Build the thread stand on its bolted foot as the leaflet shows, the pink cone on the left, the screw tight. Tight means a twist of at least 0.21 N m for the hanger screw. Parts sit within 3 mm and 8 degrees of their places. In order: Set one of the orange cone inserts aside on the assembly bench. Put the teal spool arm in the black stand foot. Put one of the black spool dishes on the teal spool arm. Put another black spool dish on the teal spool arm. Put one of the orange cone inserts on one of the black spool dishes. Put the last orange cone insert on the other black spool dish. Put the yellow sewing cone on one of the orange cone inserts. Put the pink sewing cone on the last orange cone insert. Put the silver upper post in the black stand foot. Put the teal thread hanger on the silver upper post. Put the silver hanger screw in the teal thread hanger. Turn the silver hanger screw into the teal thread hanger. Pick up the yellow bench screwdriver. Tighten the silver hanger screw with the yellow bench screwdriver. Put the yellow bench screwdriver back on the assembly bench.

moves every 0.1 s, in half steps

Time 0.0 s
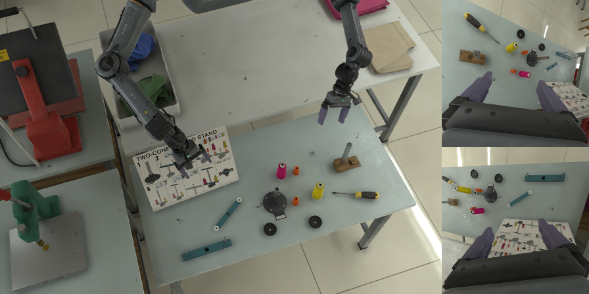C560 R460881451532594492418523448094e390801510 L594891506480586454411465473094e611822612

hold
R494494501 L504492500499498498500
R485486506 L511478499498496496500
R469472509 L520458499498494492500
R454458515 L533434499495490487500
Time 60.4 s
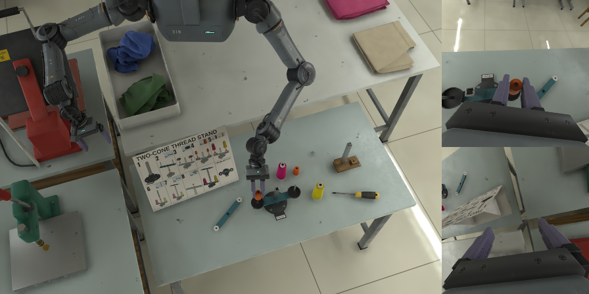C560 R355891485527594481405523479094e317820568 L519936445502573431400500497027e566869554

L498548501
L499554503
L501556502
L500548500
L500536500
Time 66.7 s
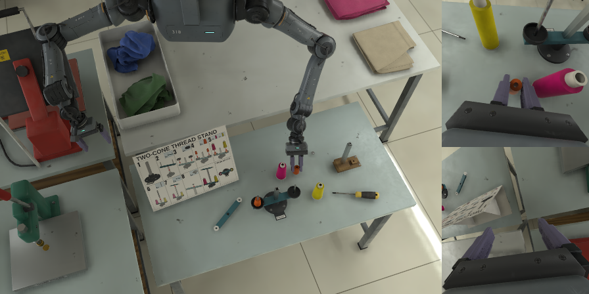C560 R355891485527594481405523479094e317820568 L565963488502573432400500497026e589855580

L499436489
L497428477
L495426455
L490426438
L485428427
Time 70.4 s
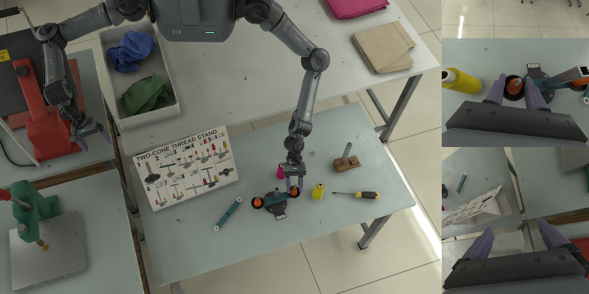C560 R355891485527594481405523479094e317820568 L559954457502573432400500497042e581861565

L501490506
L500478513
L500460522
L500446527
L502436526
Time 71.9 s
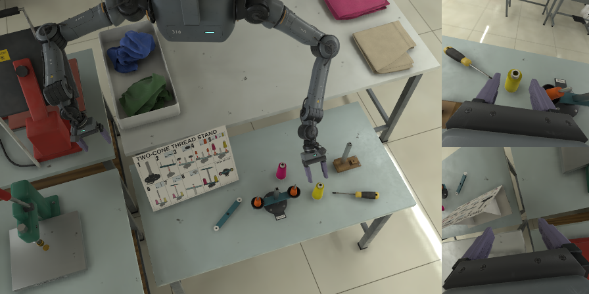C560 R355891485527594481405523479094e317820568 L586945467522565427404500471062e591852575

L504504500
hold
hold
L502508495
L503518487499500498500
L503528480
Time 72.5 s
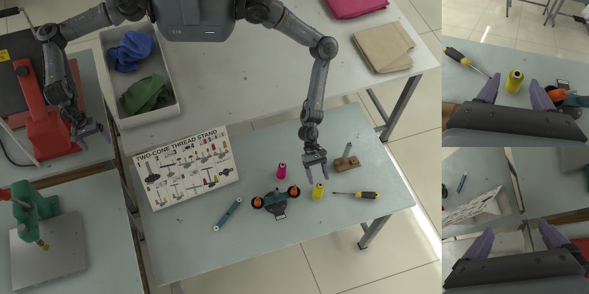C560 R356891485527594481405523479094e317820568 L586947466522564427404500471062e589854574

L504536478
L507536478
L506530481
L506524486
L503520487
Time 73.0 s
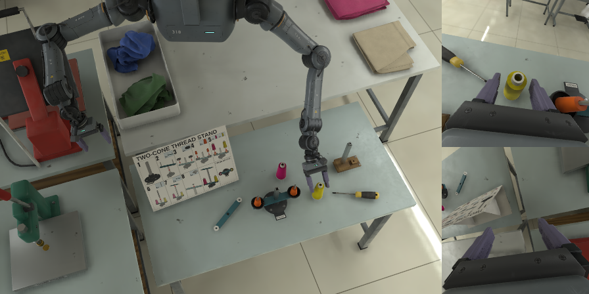C560 R355891485527594481405523479094e317820568 L588956460522564427404500471062e582861568

L503516492
L502508495
L501504497
hold
hold
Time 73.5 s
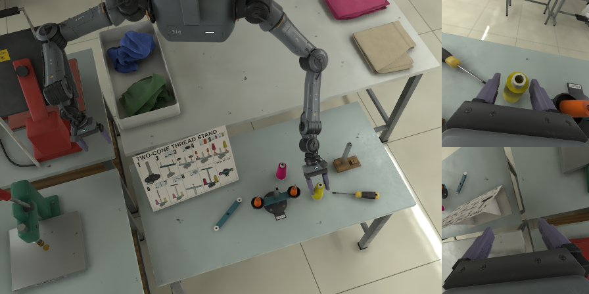C560 R355891485527594481405523479094e317820568 L588958459522564427404500471062e580863567

L500500500500500500471
hold
hold
hold
hold
hold
hold
L500500500500500500492
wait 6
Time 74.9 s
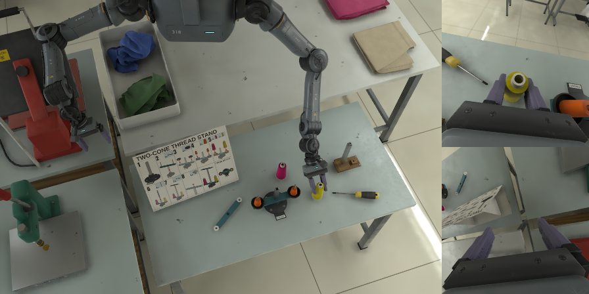C560 R355891485527594481405523479094e317820568 L588958459523564427404500471040e580863567

L500492500
L500482500
L502466499
L500450500
L493434499e532468519
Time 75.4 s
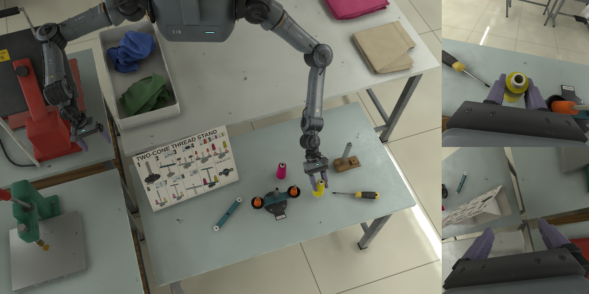C560 R355891485527594481405523479094e317820568 L588950459523564427404501471040e584859569

L483426498498500501500
L467422497
L453420495
L439420495
L432428495
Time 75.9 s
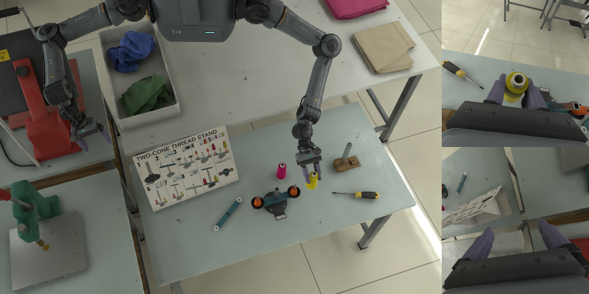C560 R356891485527594481405523479094e317820568 L576928458522564426404500471040e592849572

L428446492
L428466492
L441486494
L462500497
L481502498
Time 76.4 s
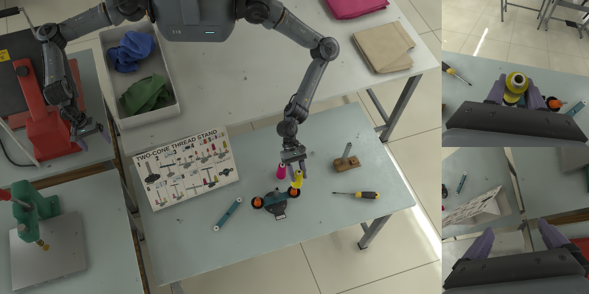C560 R355891485527594481405523479094e317820568 L560922457522564426404500471040e590851570

hold
hold
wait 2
L500504500
L500508500
L499514498
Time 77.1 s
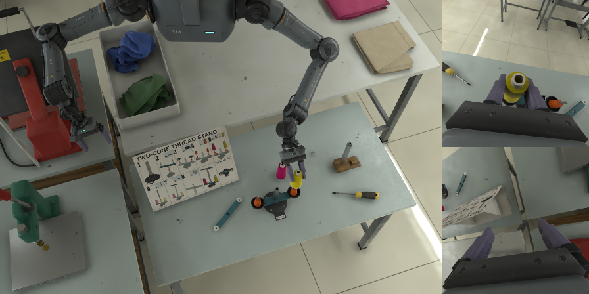C560 R355891485527594481405523479094e317820568 L560923456522564426404500471040e589852569

L499518498502500499500
L498522501
L500526500
L500538500
L500550500
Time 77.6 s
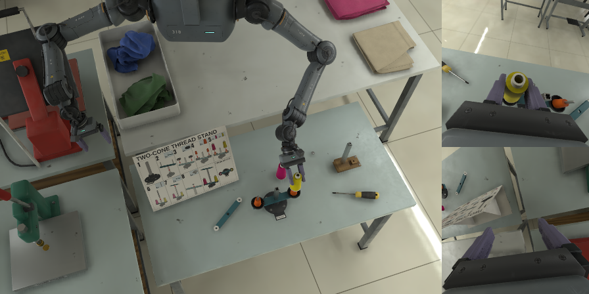C560 R356891485527594481405523479094e317820568 L560930456523565427404501471040e586856568

L498556501
L500554500
L500544500
L500534500
L500522500
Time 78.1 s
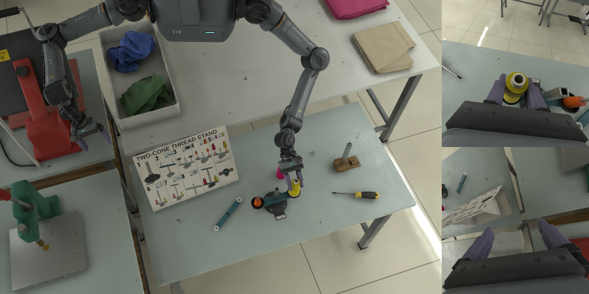C560 R355891485527594481405523479094e317820568 L560944456523564427404501471040e581862567

L501510502
L501504502
hold
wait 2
L500500500500500500516
hold
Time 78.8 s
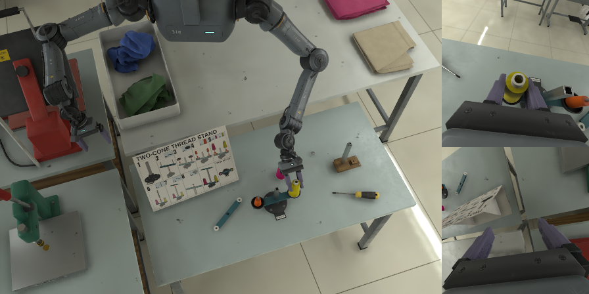C560 R355891485527594481405523479094e317820568 L560945456522564427404500471040e580863567

hold
hold
hold
L500500500
L498496505
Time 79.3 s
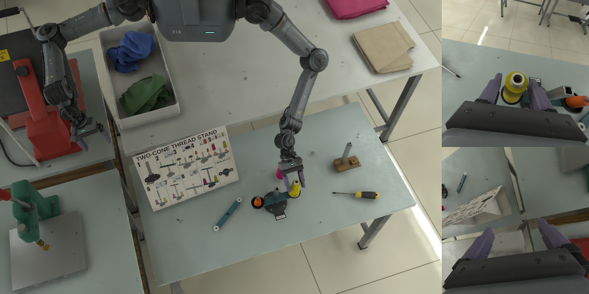C560 R355891485527594481405523479094e317820568 L560945456522564427404500471056e580863567

L496486513
L492470524
L491452534
L491440539
L490434532
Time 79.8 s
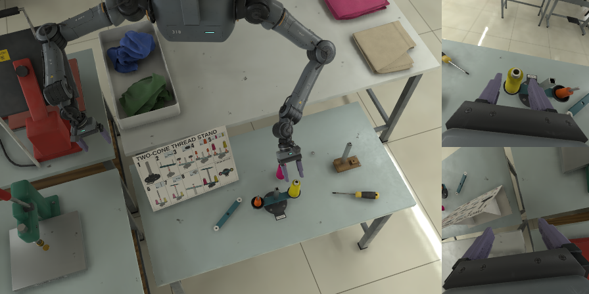C560 R356891485527594481405523479094e317820568 L558933465522564427404500471056e587856571

L489448531503500501506
L483476538505500502500
L477510555506500504500
L470542572509500504500
L467558580511500503500
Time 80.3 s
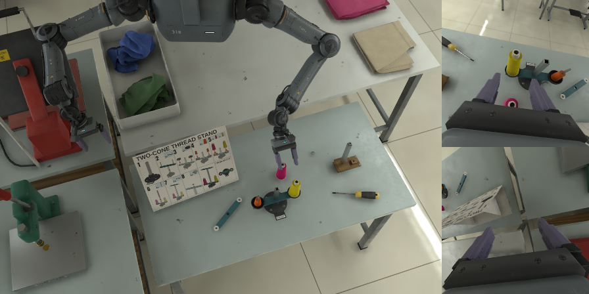C560 R356891485527594481405523479094e317820568 L552934480521569431404500471062e592851576

L468562577510500502500
L475556565508500503500
L484542544505500502500
L494524523503500501500
L497508508
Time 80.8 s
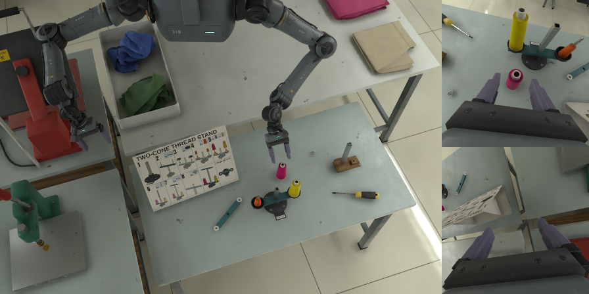C560 R355891485527594481405523479094e317820568 L547945492520573435404500471062e589855580

hold
L499500498
hold
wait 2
L500508496
L502518490
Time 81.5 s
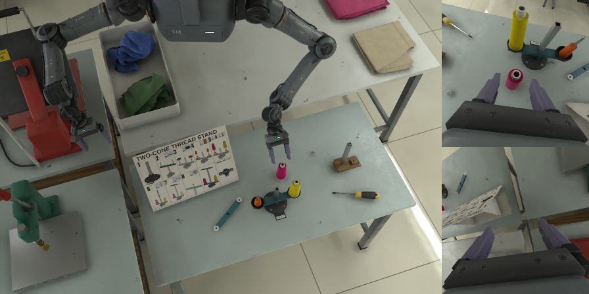C560 R356891485527594481405523479094e317820568 L547946492519573435404500471062e589856580

L503530485
L507538478
L505536479
L504530482
L504526487
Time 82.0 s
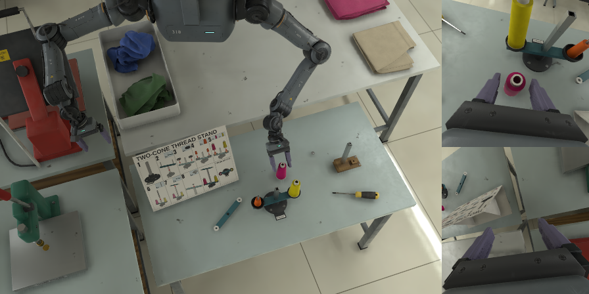C560 R355891485527594481405523479094e317820568 L548955486520573435404500471062e584861578

L504522491
L503514492
L502508495
L501504497
L500502500
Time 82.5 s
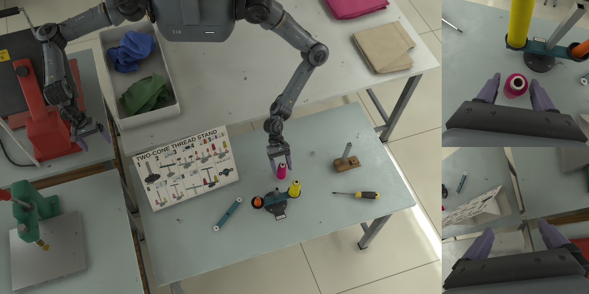C560 R355891485527594481405523479094e317820568 L549958485520573435404500471062e582864577

hold
L500500500499500498470
hold
L500500500500500500500
hold
hold
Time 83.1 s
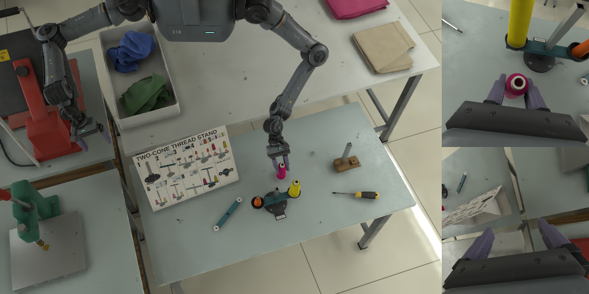C560 R356891485527594481405523479094e317820568 L549958485520573435404500471040e582864577

hold
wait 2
L500492500500500500504
L499484498
L493470490
L480454479
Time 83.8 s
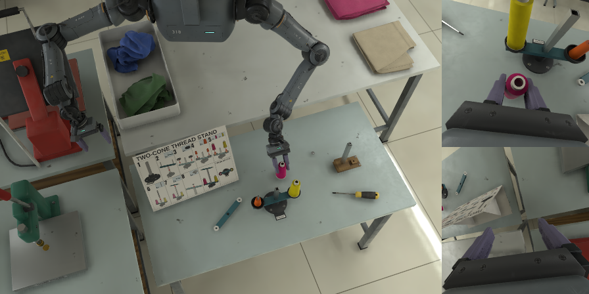C560 R356891485527594481405523479094e317820568 L548955484520573435404500471039e583862577

L467444463
L457440452
L448436443e481516476
L446436443
L447436442
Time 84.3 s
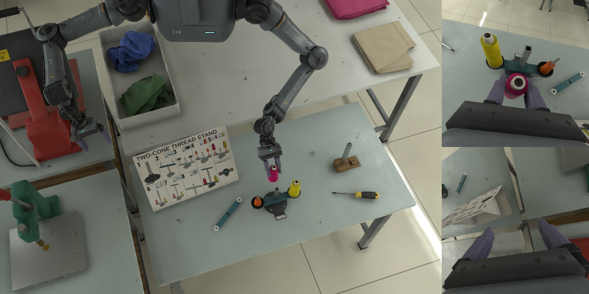C560 R355891485527594481405523479094e317820568 L536938471520573435404500471040e580864571

L450434438
L451438435
L452444433
L457460430
L464476431
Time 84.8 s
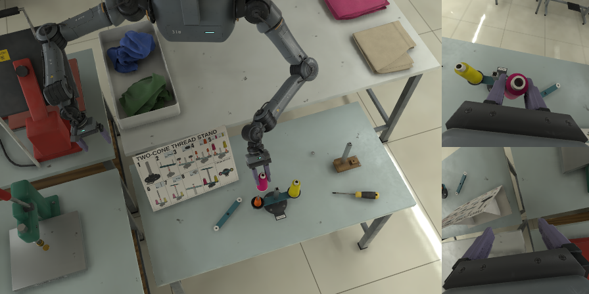C560 R355891485527594481405523479094e317820568 L523923453520573435404500471040e569870559

L476490445
L486498464
L494502485
L498500496
hold
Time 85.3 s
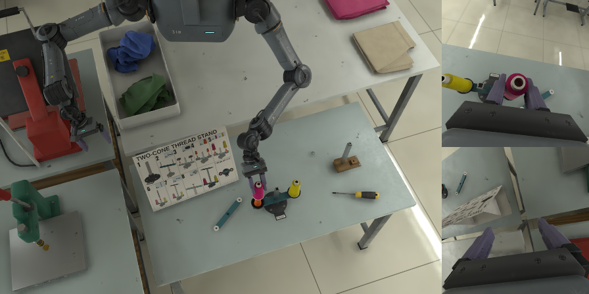C560 R355891485527594481405523479094e317820568 L519922444520573435404500471040e562871552

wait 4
L501500502
hold
hold
hold
L499504498
L501508497
